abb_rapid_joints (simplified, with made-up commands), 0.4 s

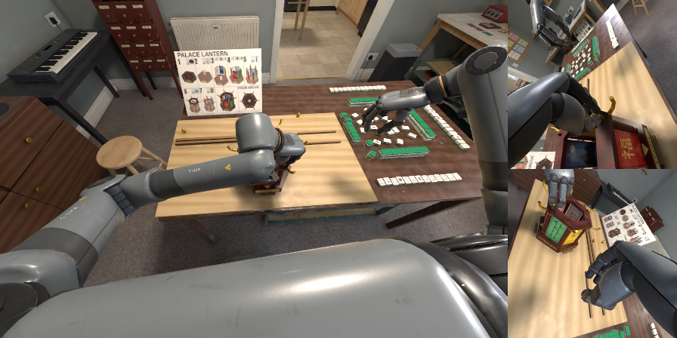R joints -3 62 28 110 96 -93 -42, 452 -442 269, 1 0 -100, 57 82 1, 20, tips 17 29 124, 25 65 125, 6 65 125, -13 41 66. L joints 49 24 -65 124 34 -73 18, 406 -152 213, 22 -1 -98, -25 97 -6, 4, tips 16 -37 123, 24 -55 124, 6 -60 125, -14 -42 57. Torso joints 646. Base. Head -8 58. Camera 117 -10 647, 53 -8 -84, -14 -99 0
T_ROB_R: MoveAbsJ [-3.3,61.6,28.0,110.2,95.6,-93.3,-41.7], v10, fine, tool0;
T_ROB_R: g_MoveTo 19.8;
T_ROB_R: Set_thumb [16.9,28.9,123.8];
T_ROB_R: Set_index [25.2,65.3,125.2];
T_ROB_R: Set_middle [5.6,65.1,124.9];
T_ROB_R: Set_ring [-13.1,40.6,66.4];
T_ROB_L: MoveAbsJ [49.0,24.3,-64.7,124.0,34.0,-73.1,17.6], v10, fine, tool0;
T_ROB_L: g_MoveTo 3.9;
T_ROB_L: Set_thumb [15.5,-37.3,123.2];
T_ROB_L: Set_index [24.2,-55.1,124.2];
T_ROB_L: Set_middle [5.6,-60.3,124.6];
T_ROB_L: Set_ring [-13.5,-42.4,56.8];
Set_torso [646.2];
Set_base [0.0,0.0,0.0];
Set_head [-8.3,57.6];

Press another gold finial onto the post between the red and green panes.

T_ROB_R: MoveAbsJ [-2.8,61.8,27.6,109.6,95.5,-93.3,-41.8], v10, fine, tool0;
T_ROB_R: Set_thumb [17.0,29.0,123.9];
T_ROB_R: Set_index [25.1,65.3,125.2];
T_ROB_R: Set_middle [5.6,64.4,124.9];
T_ROB_R: Set_ring [-13.4,41.0,66.0];
T_ROB_L: MoveAbsJ [48.1,24.3,-65.8,122.7,33.2,-71.7,17.1], v30, fine, tool0;
T_ROB_L: g_MoveTo 0.0;
T_ROB_L: Set_thumb [21.1,-68.2,107.7];
T_ROB_L: Set_index [23.2,-40.3,117.1];
T_ROB_L: Set_middle [5.6,-44.8,116.6];
T_ROB_L: Set_ring [-13.6,-42.3,56.9];
